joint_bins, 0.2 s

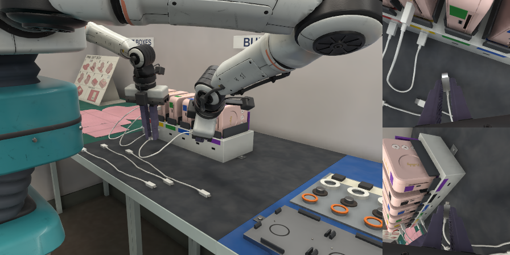R joints 84 49 -113 119 -149 26 -23, 484 -51 100, 48 60 -64, -58 -34 -74, 12. L joints 93 33 -113 103 -103 71 -80, 472 159 54, 15 8 -98, 45 -90 0, 15. Torso joints 388. Base. Camera -84 -599 349, 67 69 -28, 72 -70 0

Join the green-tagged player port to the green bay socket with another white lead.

92 133 156 121 99 105 121 0 128 130 127 124 129 123 102 0 127 128 128 128
